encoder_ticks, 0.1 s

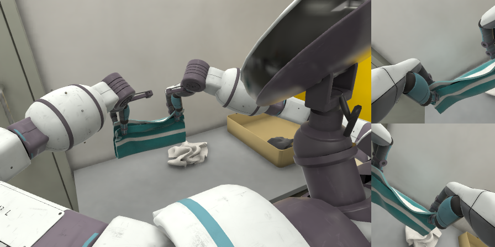R joints 101 32 -58 100 37 -84 53, 871 -66 262, 21 2 -98, 98 4 21, 3, tips 21 43 154, 29 66 155, 6 67 154. L joints 123 45 -87 102 49 -71 67, 868 152 270, 21 0 -98, -98 -5 -21, 3, tips 23 -40 155, 31 -62 155, 7 -64 154. Torso joints 406. Base. Camera -67 281 704, 83 -34 -44, -42 -90 -8
3194,2409,1384,3186,2465,1094,2646,3,21,43,154,29,66,155,6,67,154,3443,2555,1054,3214,2604,1240,2810,3,23,-40,155,31,-62,155,7,-64,154,406,0,0,2048

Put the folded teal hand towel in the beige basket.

3194,2409,1384,3185,2465,1094,2646,0,26,81,138,29,43,144,7,56,149,3443,2555,1054,3214,2604,1241,2810,1,26,-80,138,28,-38,144,7,-52,149,406,3,-34,2048
